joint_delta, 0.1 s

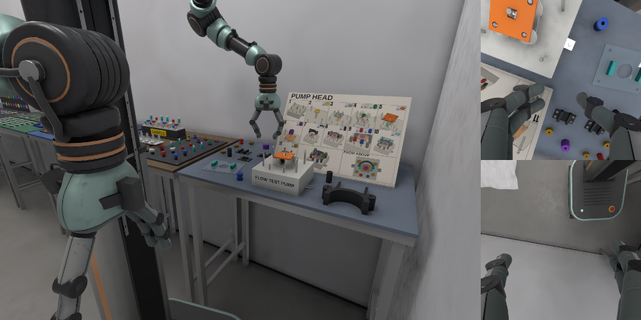R joints -44 19 125 14 -80 -79, 182 -289 138, 0 0 -100, 0 100 0, 126, tips 0 -75 146, 12 74 147, -12 74 147. L joints -44 52 115 39 -63 28, 213 408 136, 0 0 -100, -100 -10 0, 41, tips 0 29 146, 12 -29 146, -12 -29 147. Torso joints 945. Base. Camera 392 -471 374, -28 89 -35, 95 30 -2

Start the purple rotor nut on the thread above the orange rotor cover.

R500499500499500500500 L449549454533594563495t500499500i500501500m500501500 B500500500
